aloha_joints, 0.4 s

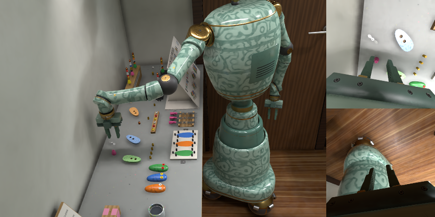R joints 6 36 -79 45 -81 26 -156, 52 -325 470, -23 30 -93, -80 -60 1, 30. L joints 129 126 -111 64 106 -106 -64, 59 763 890, 1 -3 -100, -62 -78 2, 34. Torso joints 340. Base. Camera -1175 1123 1866, 73 -38 -56, -53 -84 -11
[2.246, 2.201, -1.946, 1.110, 1.858, -1.853, -1.109, 0.31, 0.113, 0.625, -1.375, 0.785, -1.418, 0.462, -2.716, 0.27, 0.340, 0.000, 0.000, 0.000]

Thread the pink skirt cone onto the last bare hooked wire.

[2.314, 2.140, -1.989, 0.882, 1.792, -1.773, -1.282, 0.31, 0.112, 0.624, -1.374, 0.783, -1.416, 0.463, -2.719, 0.27, 0.340, 0.000, 0.000, 0.000]
